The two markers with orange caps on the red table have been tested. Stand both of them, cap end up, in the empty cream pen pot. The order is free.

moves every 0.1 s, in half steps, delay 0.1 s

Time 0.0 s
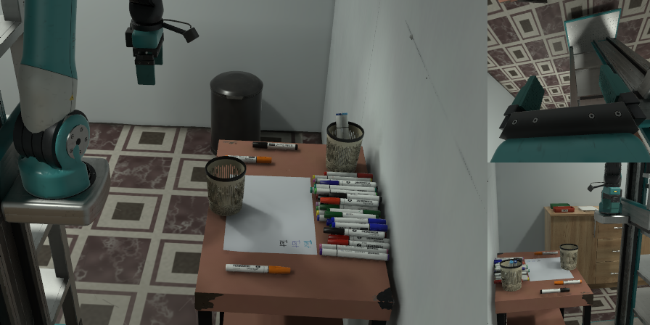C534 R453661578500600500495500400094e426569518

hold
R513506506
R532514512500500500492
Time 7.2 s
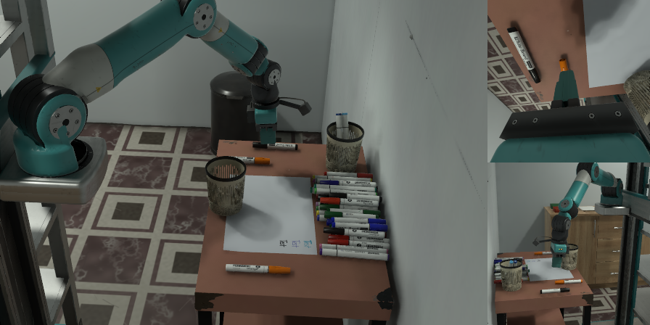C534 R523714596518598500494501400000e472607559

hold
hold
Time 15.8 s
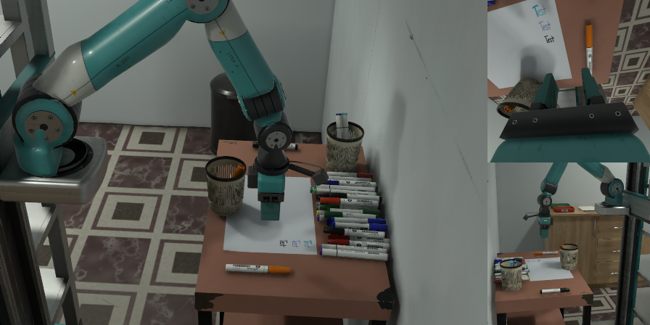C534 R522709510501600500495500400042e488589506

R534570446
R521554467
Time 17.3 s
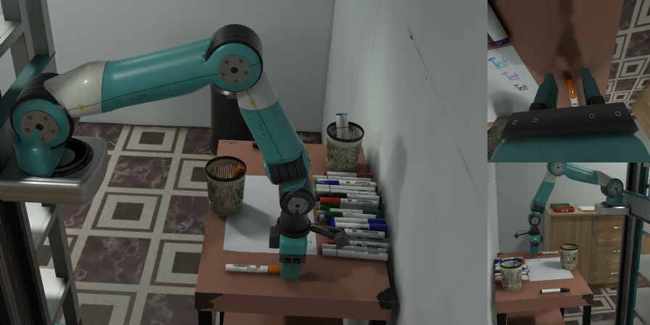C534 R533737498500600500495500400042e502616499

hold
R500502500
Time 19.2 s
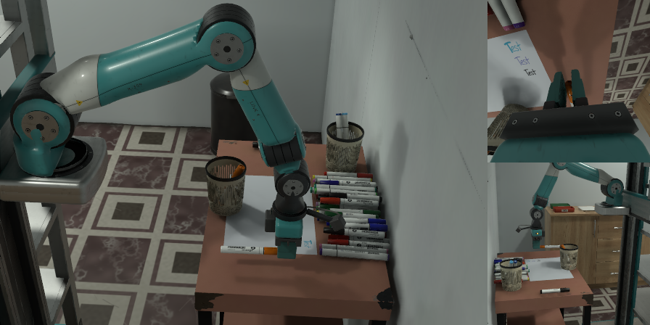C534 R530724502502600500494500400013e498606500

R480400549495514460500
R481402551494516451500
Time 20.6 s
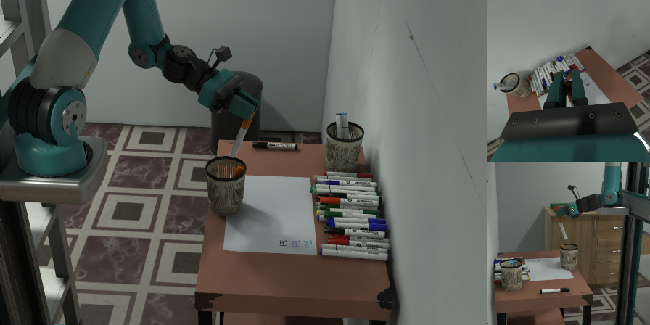C534 R511668550584531456453500412013e447587562

R489510519
hold
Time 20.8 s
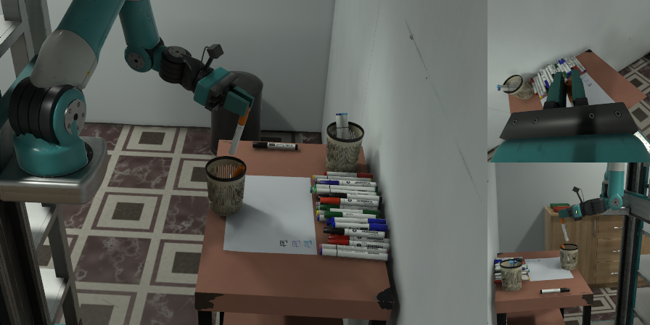C534 R509669554584527453451500413013e444593567

hold
hold
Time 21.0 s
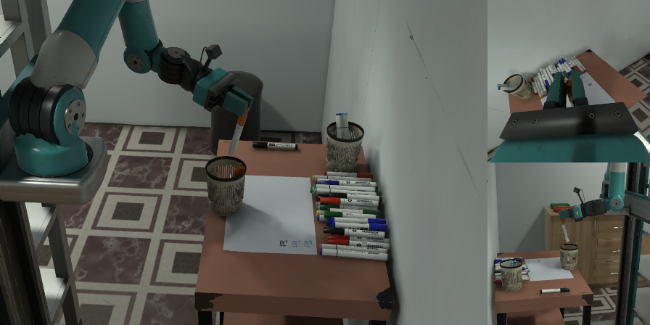C534 R509669554584527453451500413013e444594568

R497522502
R493546504
R490572507
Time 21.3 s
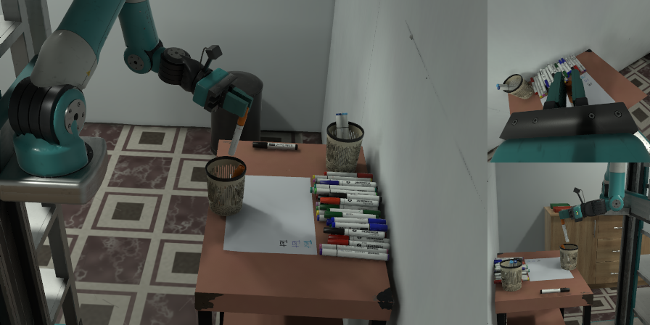C534 R508672554584527453451500413013e444598571

R489586505
R487594506
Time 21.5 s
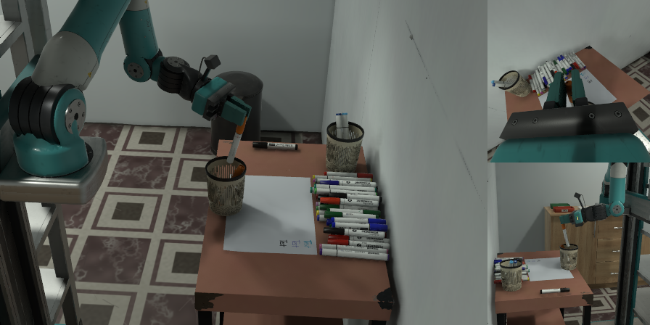C534 R508677555584526453451500413013e444601573

R486592507
R488578508
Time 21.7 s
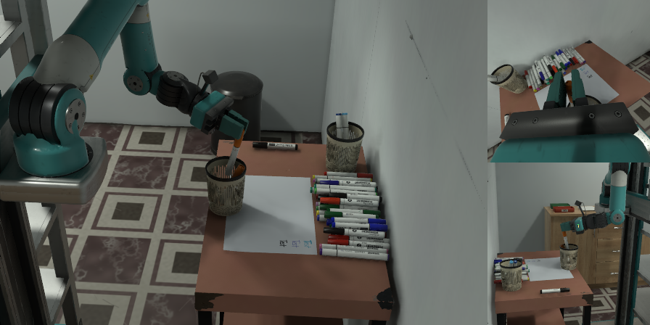C534 R506687555584526453451500413013e444610577

R492560506
R495544503
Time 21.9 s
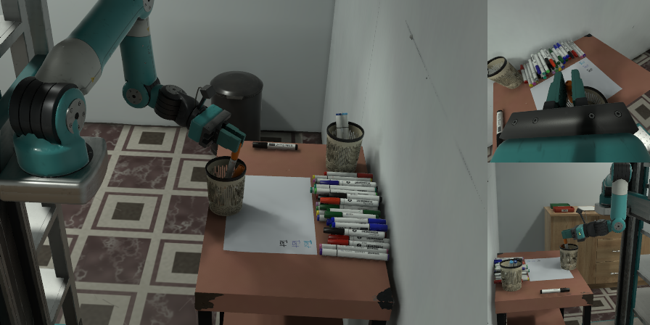C534 R505697556584526453451500413013e444621580

R496532501
R496520501
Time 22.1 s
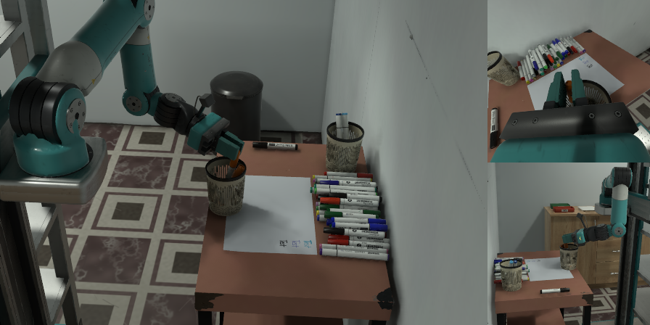C534 R505701557584526453451500413013e444624581

R498512501
hold
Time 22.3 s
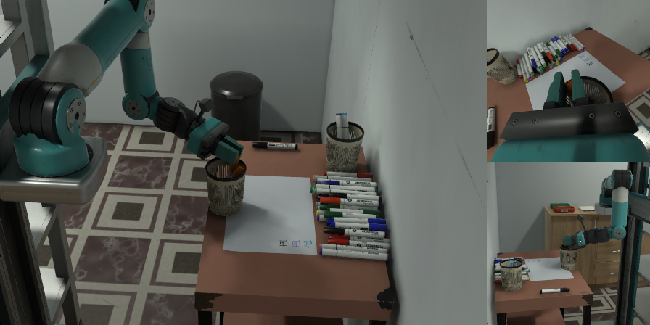C534 R504703557584527453451500413013e443625582

hold
hold
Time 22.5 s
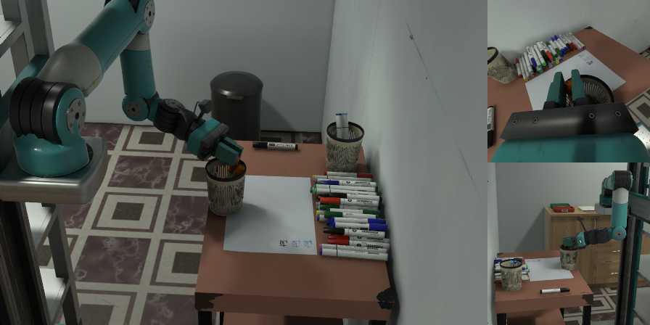C534 R504703557584527453451500413013e444625582

R498500501500500500513
hold
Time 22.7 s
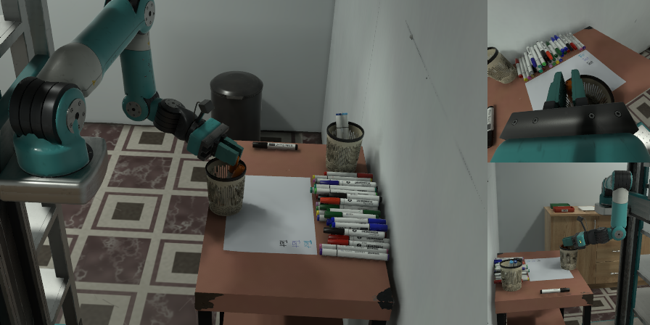C534 R504703557584527453451500413013e444625582

hold
hold
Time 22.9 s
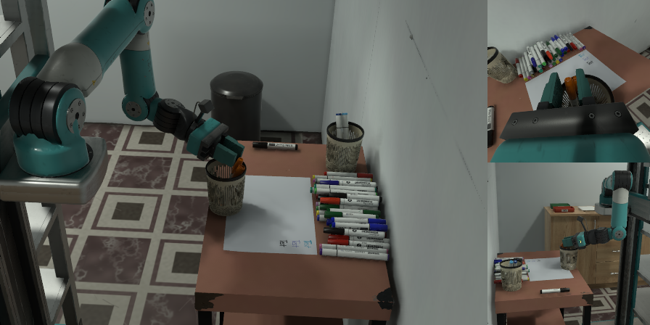C534 R504703557584527453451500413026e443625582

R500498500
R497492502
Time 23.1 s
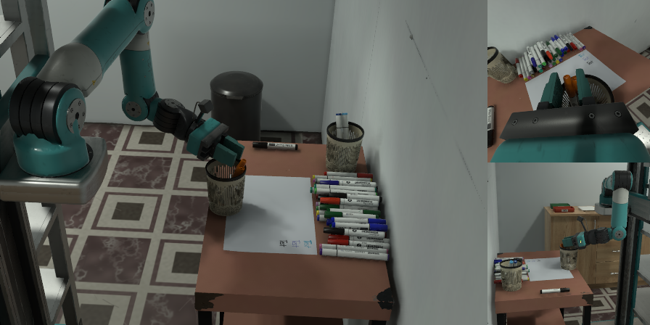C534 R504703557584527453451500413026e443625582

R491484504
R479470512
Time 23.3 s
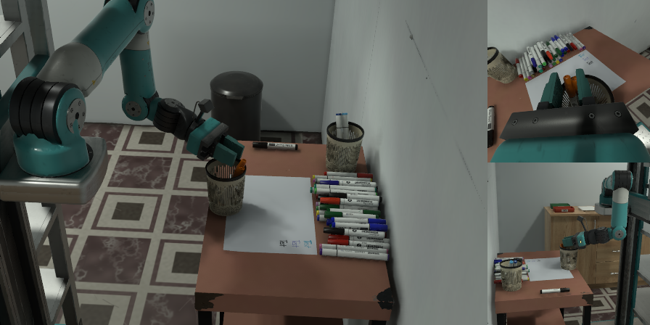C534 R504702557584527453451500413026e442624582

R466456518500500500525
R451444528
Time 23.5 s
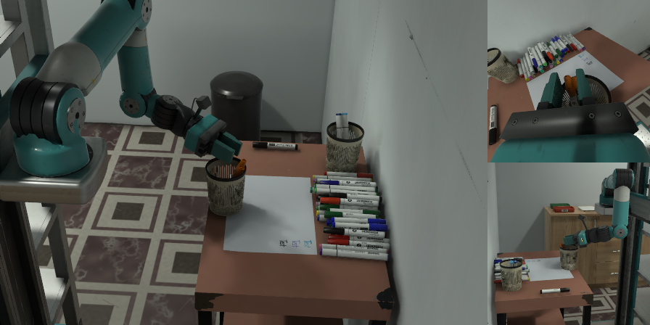C534 R501699558584527453451500413026e439620582

R443444533500500500540
R439446535500500500532
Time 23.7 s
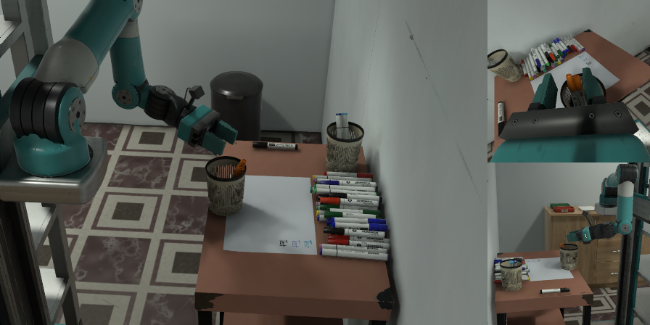C534 R497694561584527453451500413051e436617581

R440448533500502500522
R457462522
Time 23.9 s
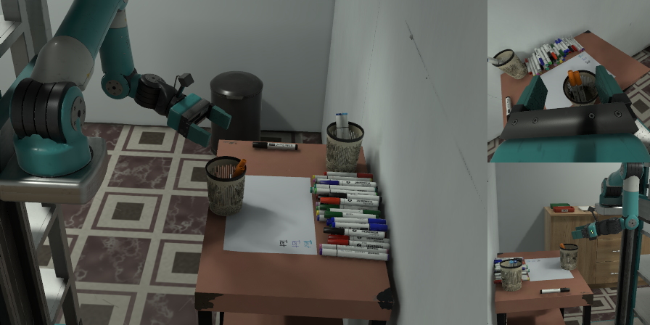C534 R489687565584527453452500413093e427609580

R474476515
R490490507
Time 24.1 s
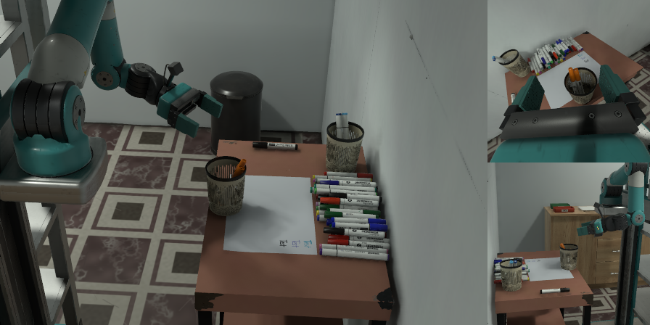C534 R486684567584527453451500413094e425608580

hold
hold
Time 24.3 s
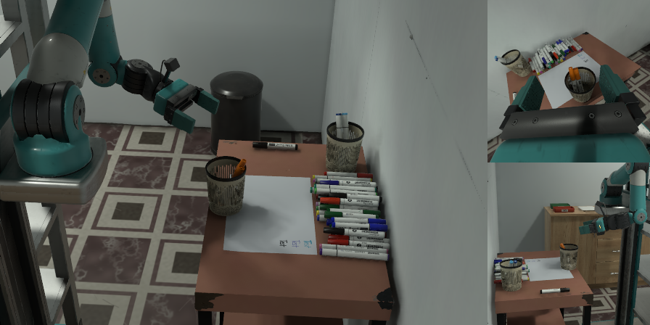C534 R484683568584527453451500413094e423607580

hold
hold
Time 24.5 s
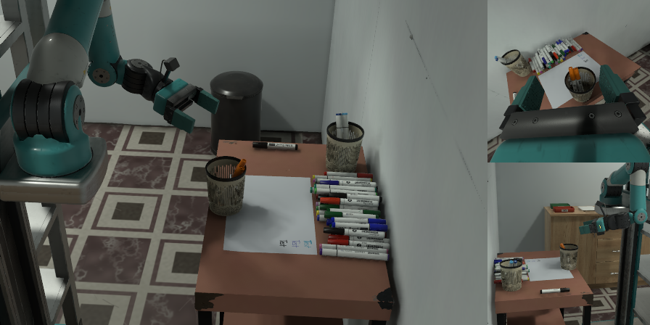C534 R484683568584527452451500413094e423607580

hold
hold
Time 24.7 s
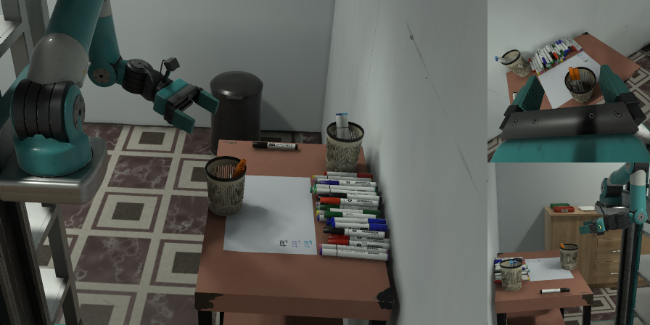C534 R485683568584527452451500413094e423607580

hold
hold
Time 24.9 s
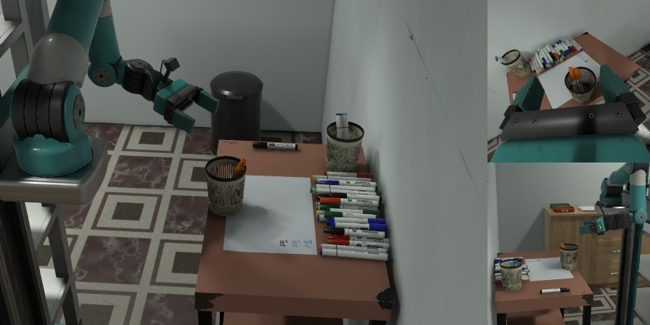C534 R485683568584527452451500413094e423607580

hold
hold
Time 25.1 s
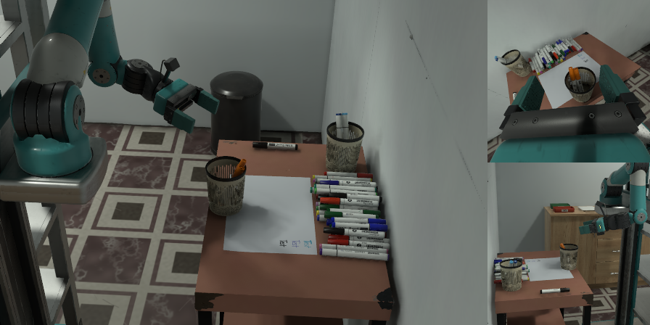C534 R485683568584527452451500413094e423607580

done
